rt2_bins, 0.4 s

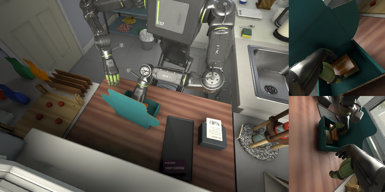R 405 -196 133, 15 -9 -98, 54 84 1, 58, tips 15 10 125, 21 83 125, 4 83 125, -12 84 122, -28 86 110. L 468 0 85, -1 0 -100, -100 -4 1, 53, tips 15 -10 125, 21 -78 126, 4 -78 125, -13 -77 121, -27 -90 109. Base. Camera 782 245 770, -48 -29 -83, -50 86 -1

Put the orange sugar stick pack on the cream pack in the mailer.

0 128 129 128 128 128 128 101 128 128 128 128 128 128 128 128 128 128 128 128 128 128 128 127 127 95 128 128 128 154 128 128 128 128 128 128 128 128 128 128 128 128 128 128 128 128 128 128
